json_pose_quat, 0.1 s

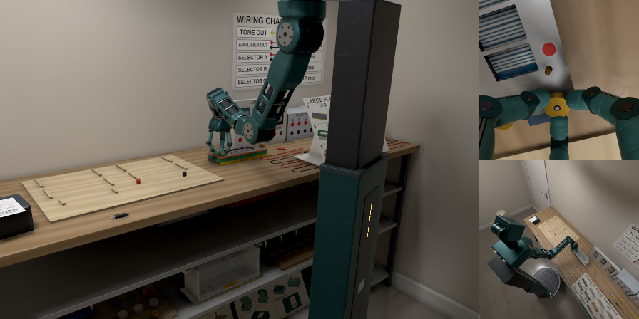R 512 -182 57, 0 0 -100, -47 88 0, 18, tips 0 -19 151, 14 8 151, -14 8 151. Base. Camera -476 1026 503, 57 -77 -29, -80 -60 2
{"arm": {"position": [0.512, -0.182, 0.057], "rotation": [0.000, 0.242, -0.970, -0.002], "gripper": 0.018, "thumb": [0.000, -0.019, 0.151], "index": [0.014, 0.008, 0.151], "middle": [-0.014, 0.008, 0.151]}, "base": [0.000, 0.000, 0.000]}

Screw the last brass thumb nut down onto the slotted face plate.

{"arm": {"position": [0.513, -0.183, 0.058], "rotation": [-0.001, 0.013, -1.000, -0.002], "gripper": 0.002, "thumb": [0.000, 0.008, 0.135], "index": [-0.016, -0.009, 0.127], "middle": [0.017, -0.009, 0.126]}}
